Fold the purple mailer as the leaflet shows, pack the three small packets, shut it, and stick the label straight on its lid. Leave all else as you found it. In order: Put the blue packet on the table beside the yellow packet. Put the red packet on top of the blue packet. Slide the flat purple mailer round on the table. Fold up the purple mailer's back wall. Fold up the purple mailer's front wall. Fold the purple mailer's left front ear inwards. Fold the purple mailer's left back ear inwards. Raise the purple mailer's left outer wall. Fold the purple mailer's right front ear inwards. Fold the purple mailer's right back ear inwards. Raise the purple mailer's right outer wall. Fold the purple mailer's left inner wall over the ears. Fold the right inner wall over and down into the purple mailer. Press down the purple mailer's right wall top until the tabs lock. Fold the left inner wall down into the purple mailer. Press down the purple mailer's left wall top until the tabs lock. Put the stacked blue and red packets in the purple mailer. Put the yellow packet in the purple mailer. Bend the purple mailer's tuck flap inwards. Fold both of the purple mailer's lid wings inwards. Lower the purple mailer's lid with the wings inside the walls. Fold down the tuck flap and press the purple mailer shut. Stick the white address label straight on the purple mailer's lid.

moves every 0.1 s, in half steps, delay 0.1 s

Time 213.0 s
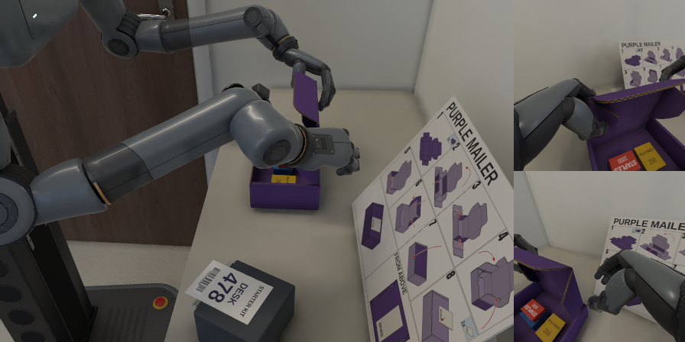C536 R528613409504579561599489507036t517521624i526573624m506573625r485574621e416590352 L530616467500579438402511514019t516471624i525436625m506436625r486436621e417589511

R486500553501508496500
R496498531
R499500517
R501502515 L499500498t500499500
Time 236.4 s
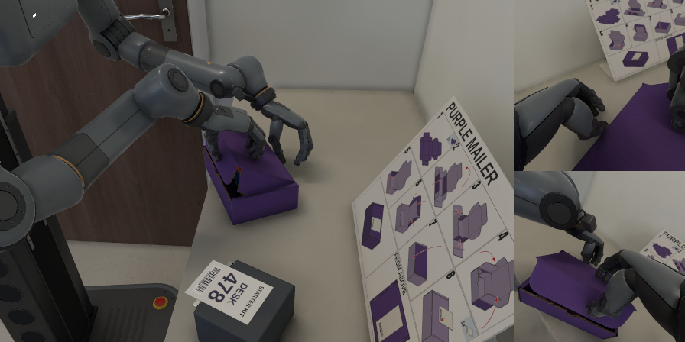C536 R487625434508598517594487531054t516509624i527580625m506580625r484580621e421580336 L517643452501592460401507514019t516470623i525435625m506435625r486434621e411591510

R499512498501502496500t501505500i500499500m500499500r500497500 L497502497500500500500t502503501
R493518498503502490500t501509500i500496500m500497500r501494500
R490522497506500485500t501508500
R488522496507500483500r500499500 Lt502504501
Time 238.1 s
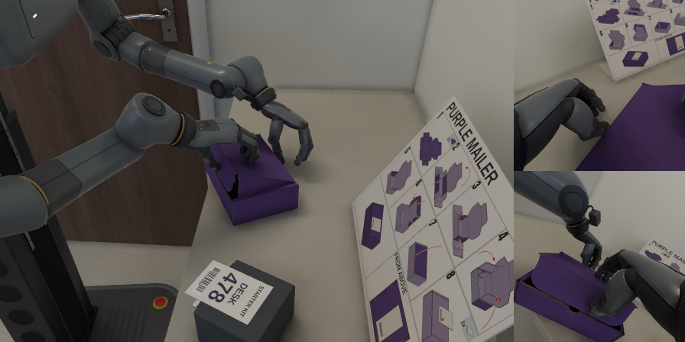C536 R485628433526594524589468532050t517512624i526576625m506579624r484582621e410581333 L517643452500592460401507515021t517472624i525435625m506435625r486434621e411591511

R503506501t500503500i500501500
R500508500499500503500t501502500i500502500 Lt501502500
R498510501499500504500t501502500m500499500
R497512499501500502500
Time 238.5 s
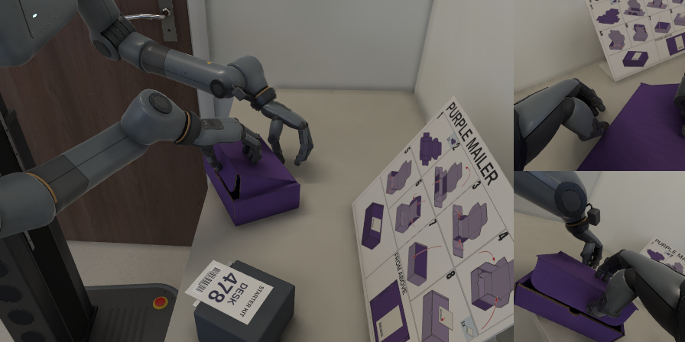C536 R486628433522595523590471533052t516510624i526577625m506580625r484581621e412581333 L517643452500592460401507515021t517472623i525435625m506435625r486434621e411591511

R496514499t501507500i500499500m500498500r500499500 Lt501502501
R495516498502500499500t501509500i500498500m500497500
R496518499502500499500
R496518499500500500500 Lt501501500
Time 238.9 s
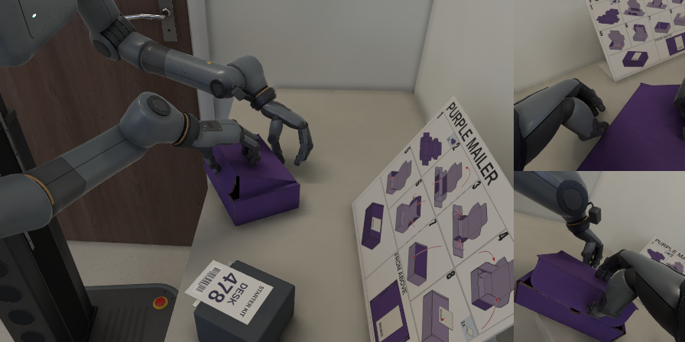C536 R485629432524594524589469533053t516510624i526577625m506582625r484581621e410581333 L517643452500592460401507515021t517472624i525435625m506435625r486434621e411591511

R497518499
Rr500499500 Lt501501500
Rt501506500
hold
R503508503499498504500e516496497
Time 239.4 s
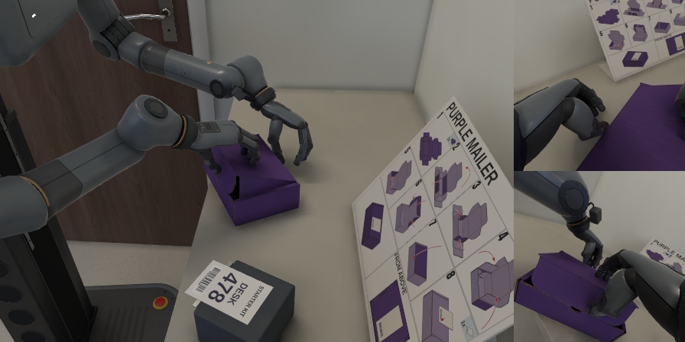C536 R485629432525594524589468533053t516511624i526578625m506583625r484582621e409581333 L516643452500592460401507515020t517472624i525435625m506435625r486434621e411591511

R507496508498492505500
R512494511498492507500 Lt501501500
R514500510r500499500
R513506506498500507500t501505500m500499500
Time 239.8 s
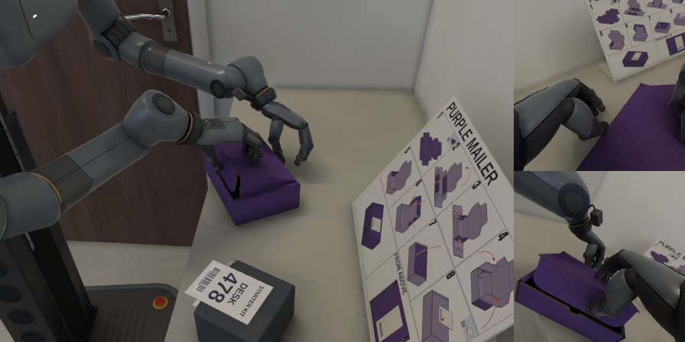C536 R486628434521595524588471537051t516511624i526576625m506580625r484581621e414580332 L517643452500592460401507515020t517471623i525435625m506435625r486434621e411591511

R508512506496500512500t501504500i500501500
R508514504494500513500t502504500i500502500
R505516502494500515500t502506500i500501500m500498500r500499500 Lt501503501
R503514501t502510500i500499500 Lt501503501
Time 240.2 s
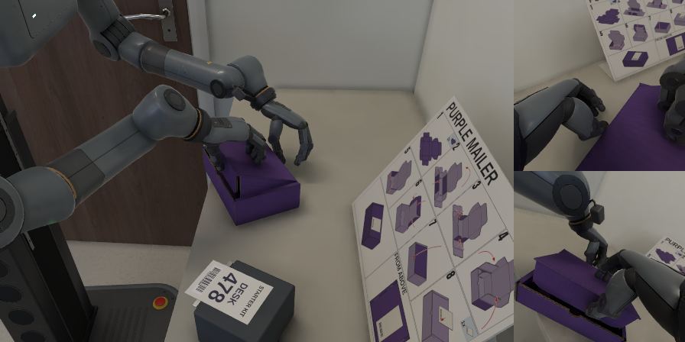C536 R488630434515597521590478538055t516507624i526577625m506580624r484580621e419580334 L517643452500592460401507515019t517470623i525435625m506435625r486434621e411591511

R502510499498500507500m500498501
Rr500499500
hold
Rt501512499i500499499 Lt502503500
R490508497488502502500t501513499i500498499m500497501r500499500
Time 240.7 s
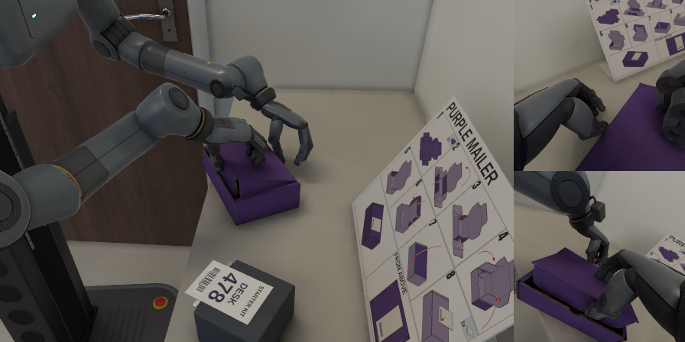C536 R488630434512597520591481538055t516507624i526576625m506579623r484580621e421579334 L517643452500592460401507515020t516471624i525435625m506435625r486434621e411591511

R477506495473504501500t501515499r500498500 Lt502504500
R472504493472504510500
R474506492480502522500t501514499i500495500m500492499r500498500
R480510492484500529500t501509499
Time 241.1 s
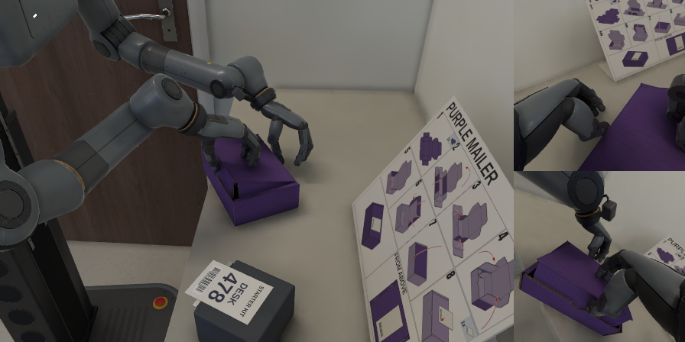C536 R484630433511599506592487538049t517514623i526577624m506582625r485578621e422580336 L517643452500592460401507515022t518473624i525435625m506435625r486434621e411591510

R483512493487500530500t500504500m500494500 Lt499499500i500501500m500501500r500501500
R485514494489500525500t500495501i500502501m500500501e524494509 L506474513508516493500t499497500
R490514495493500517500t500491501i501507501m500505501r500503500 L513440532519538483500t499493499i500503499m500502499r500501500
R495514498495500510500i501508500 L512426540525544479500t499497500i500501500m500501500
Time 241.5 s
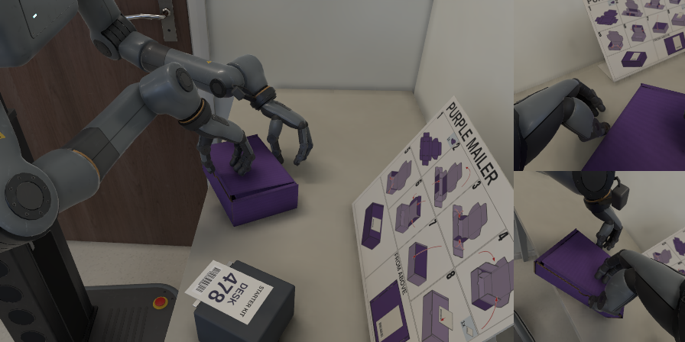C536 R480633431492600497592509538037t517521623i526574625m506575624r485577621e427580339 L517641453501593463402508519022t518473624i525436625m506435625r486435621e412590513

Ri501507500 L504456524514526487500
L500486506
Ri500505500 Li500499500
hold
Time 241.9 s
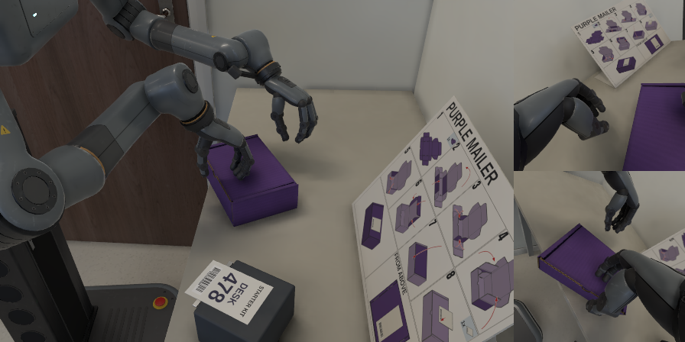C536 R479634431488599494592514538050t517514624i527580625m506580625r484580621e428580339 L518631458504596473409515540018t517470624i525437625m506436625r486435621e416583524

Ri500502500
L501498502500502500500
R503506501i500501500 L501478515506514494500
R507512502501498502500i500500499 L500452530514530487500
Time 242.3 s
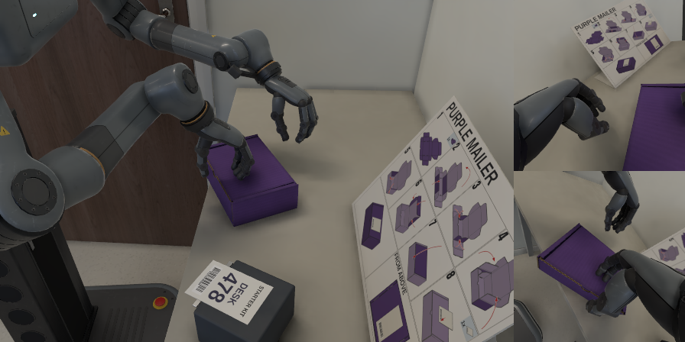C536 R479634431488599495592514538051t517513624i527582625m506580625r484580621e428580339 L519631458504596473410515540018t517471624i525436625m506436625r486435621e417583524

R505512502i500500499 L499434540521540482500
Ri500501500m500501500 L498428545525544479500
Ri500502501m500503500 L500450532516532486500
L500482513
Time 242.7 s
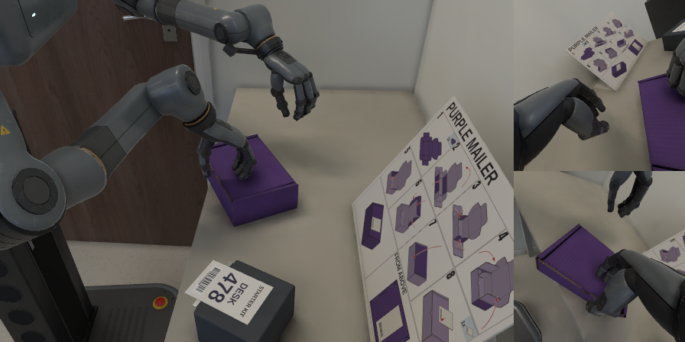C536 R480635431488599495591513539048t517513624i527579623m506578624r484580621e429580340 L518618466511598486427518566018t517471624i525436625m506436625r486435621e421570538

L501498502
Ri500504501m500503501 L502500499500500500500
R496506501498500501500
R487488511502496489500i500505501
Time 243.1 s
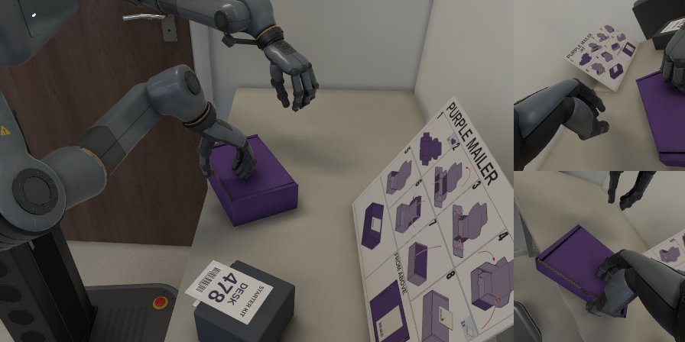C536 R480635431488599495591513539049t517513624i526578624m506580624r484580621e429580340 L518615468512598487431518570018t517471624i525436625m506436625r486435621e422567540

R473466526510490473500
R467466539514488466500i500499500m500499500
R463482546513490464500
R466504548513490464500i500497500
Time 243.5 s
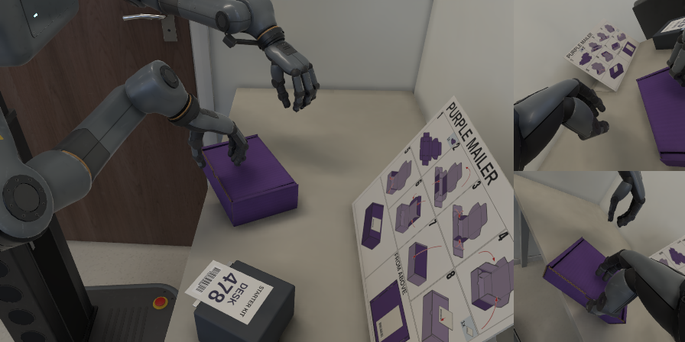C536 R476630437505600501590495544052t517513624i527583625m506582625r484580621e424581338 L519615468512598487431518570018t517471624i525436625m506436625r486435621e422567540

R473520545513490464500e470514510
R485536530515490463500e476508504
R498544518514488466500e479506501
R517532513509492478500
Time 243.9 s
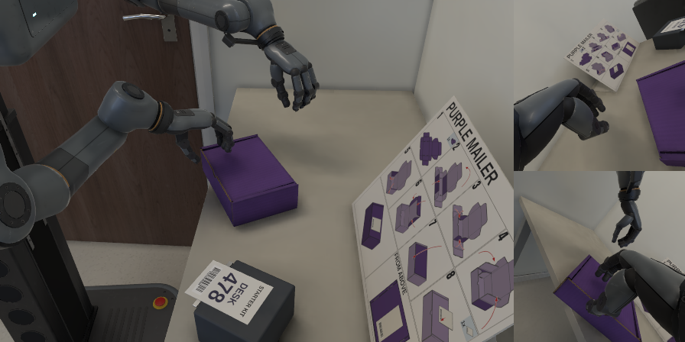C536 R471633446532594512581466548051t517513624i527580625m506581625r484580621e417584341 L518615468512598487431518570018t517471624i525436625m506436625r486435621e422567540

R536512517
R546502522
R549500526
R548500524t499501500
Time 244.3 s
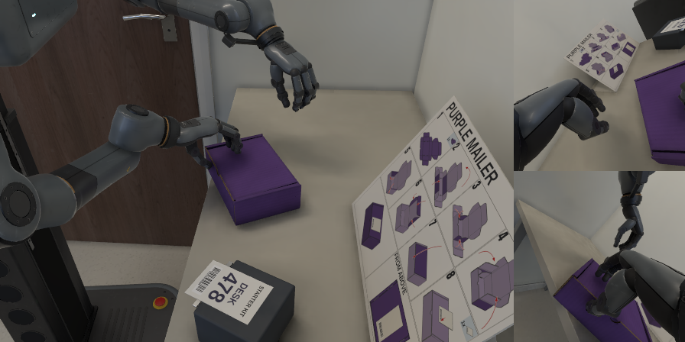C536 R477637450541590517575457550051t517513624i527580625m506581625r484580621e418586344 L518615468512598487431518570018t517471624i525436625m506436625r486435621e422567540

R549498521e536500524 L500500500
R547500520
R543498519500498500500t499502500
R516488509
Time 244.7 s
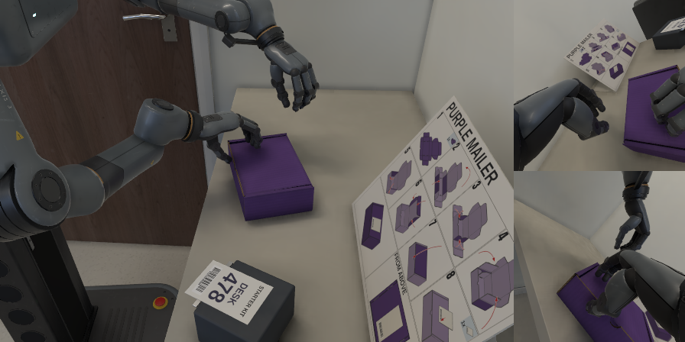C536 R488637455540590516575457550051t517512624i527580625m506581625r484580621e425587350 L518615468512598487431518570018t517471624i525436625m506436625r486435621e422567540

R485474494t500501500i500498500m500497500r500498500
R480448479500502500500i500495500m500494500r500495500
R491424467501504502500t501499500e502482461
R511432446501506504500t500501500i500499500m500499500r500495500e504472450
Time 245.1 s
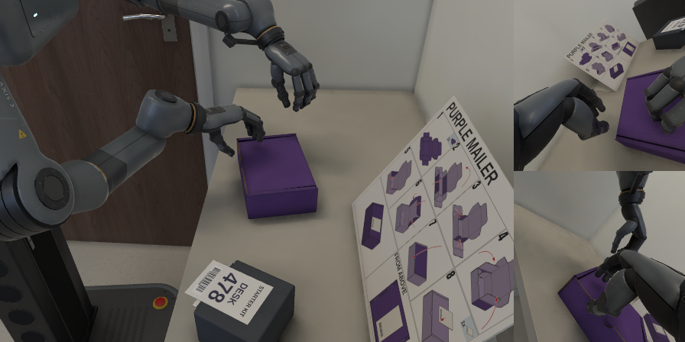C536 R488631455540590517575457550048t516514624i526578625m506578625r485578621e426586348 L518615468512598487431518570018t517471624i525436625m506436625r486435621e422567540

R527456423500510506500t500508499i500497499m500499499e499468441
R535474412500512506500t500504500i500497500m500498500e494464439
R537482409502510506500t500505500e490460440
R537484409502510506500t500503500i500498500m500498500e488456441
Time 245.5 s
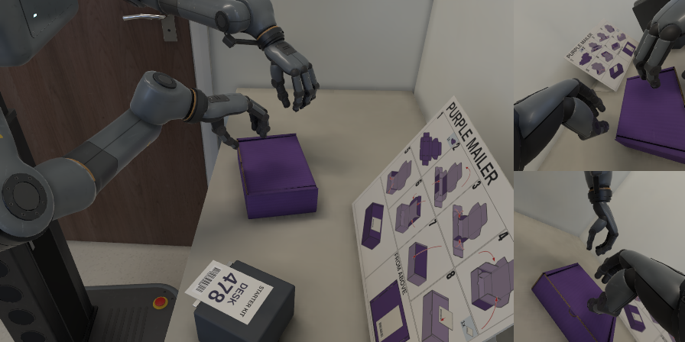C536 R493620439538591514580460544040t517518623i526574625m506575624r485573621e425579336 L518615468512598487431518570018t517471624i525436625m506436625r486435621e422567540

R536486407499510504500t500501500i500500499e490452444
R539486409499512504500t500501500i500500499e489452449
R539486409502512506500i500501500e488450453
R537486409502510506500e489446455
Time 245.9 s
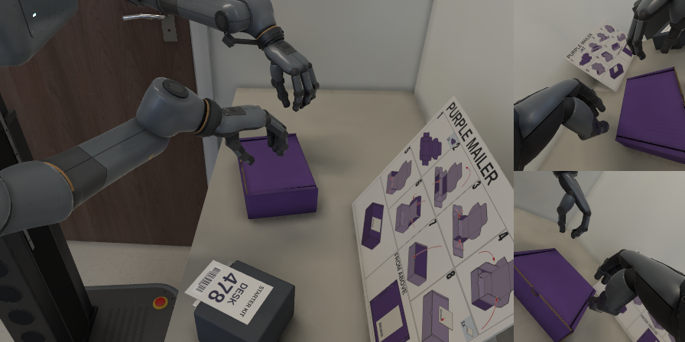C536 R501616418535593513585463537036t517520623i526573624m506573624r485573621e423568323 L518615468512598487431518570018t517471624i525436625m506436625r486435621e422567540

R535488412500510506500e491448461
R523492444e495466479
R509496482e498490494
hold
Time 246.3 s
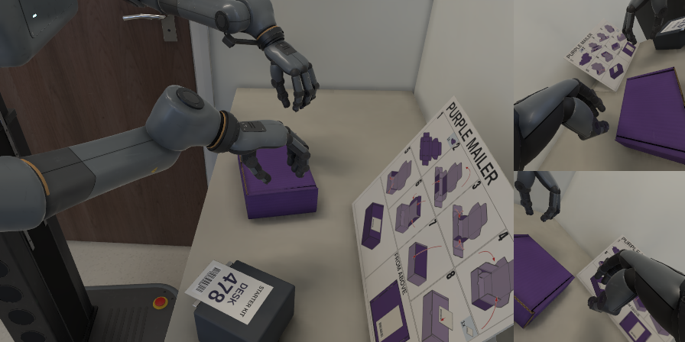C536 R508614401532594511589466531037t517520623i526573624m506573624r485573621e420558315 L518615468512598487431518570018t517471624i525436625m506436625r486435621e422567540

hold
R500500500
hold
R498500501500502500500
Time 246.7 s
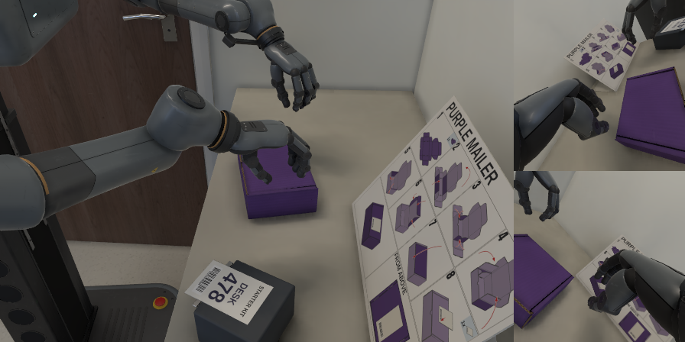C536 R508614401532594511589466532036t517520623i526573624m506573624r485573621e420558315 L518615468512598487431518570018t517471624i525436625m506436625r486435621e422567540

R495500504502502499500
R491500511505502496500
R487500517506504494500
R479500520510508492500e463540517
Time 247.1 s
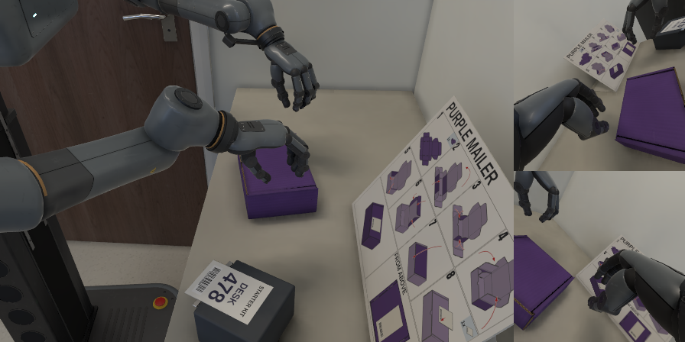C536 R507614402533594512589465530036t517520623i526573624m506573624r485573621e419559316 L518615468512598487431518570018t517471624i525436625m506436625r486435621e422567540

R475496519514512491500e447550524
R472492516516516490500e436554530
R472490510515520489500e424554537
R472490497514526487500e410552546
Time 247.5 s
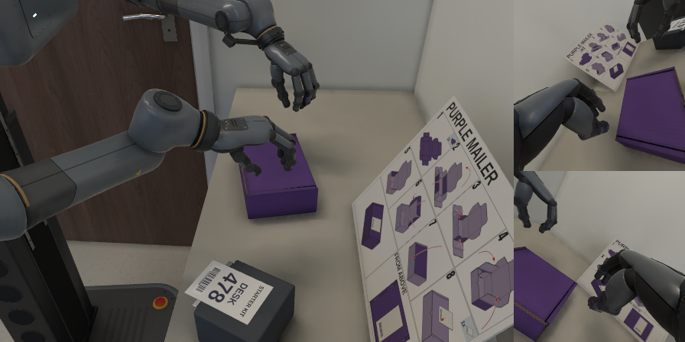C536 R502613406540590518588457518036t517520623i526573624m506573624r485573621e409569321 L518615468512598487431518570018t517471624i525436625m506436625r486435621e422567540

R470488481514532485500e398546554
R466488463509538484500e390536561
R463492447506542485500e386524568
R458496434502544487500e384512575
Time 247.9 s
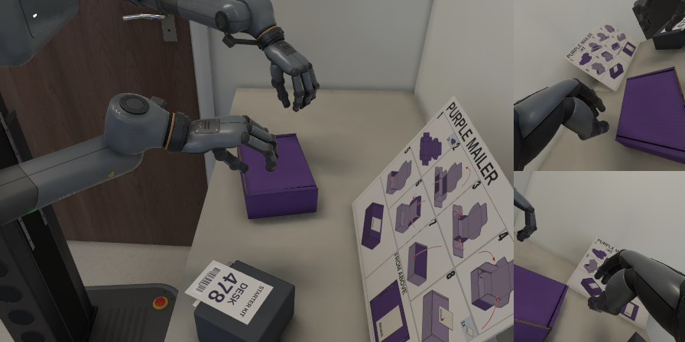C536 R496610402554583515584447493036t517520623i526573624m506573624r485573621e387579332 L518615468512598487431518570018t517471624i525436625m506436625r486435621e422567540

R455498423497546491500e389500578
R448500416491546492500e398488579
R444504418485542494500e408478576
R442504423482538498500e421472571
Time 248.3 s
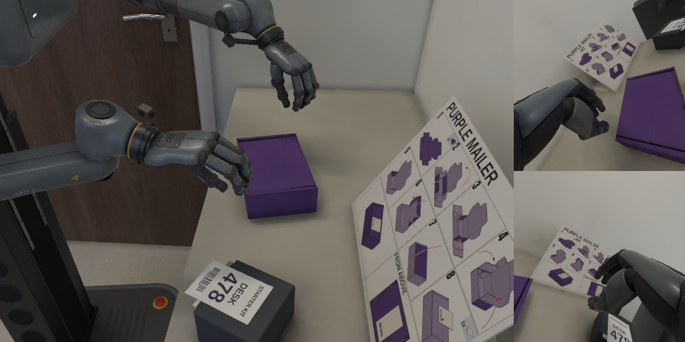C536 R486609385562579494573440467036t517520623i526573624m506573624r485573621e362579349 L518615468512598487431518570018t517471624i525436625m506436625r486435621e422567540

R445504430483532499500e435470564
R450504441483526499500e449472555
R459502453485520501500e462478545
R470502468490514501500e475484532
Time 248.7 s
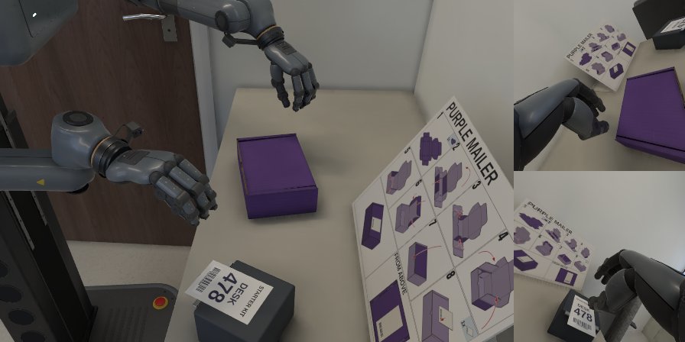C536 R473610369558576469563435458036t517520623i526573624m506573624r485573621e348573363 L518615468512598487431518570018t517471624i525436625m506436625r486435621e422567540

R483502482494508502500e487490519
R494500494498504501500
hold
R500500500
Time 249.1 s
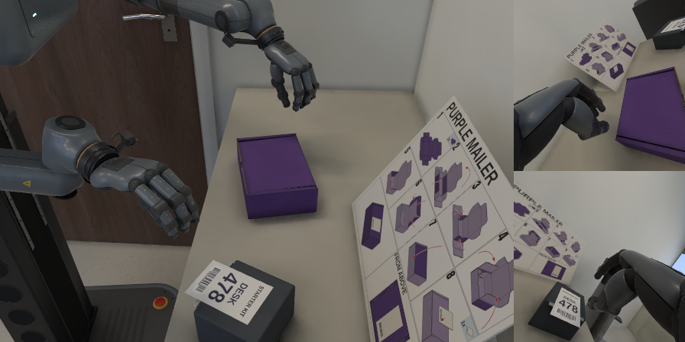C536 R469610364554574461560433457036t517520623i526573624m506573624r485573621e344570368 L518615468512598487431518570018t517471624i525436625m506436625r486435621e422567540

hold
R498504501497500499500t500503500i500498500m500497500r500497500
R491526505492500490500t500505500i500496500m500495500r500494500
R484548510487500479500i500496500
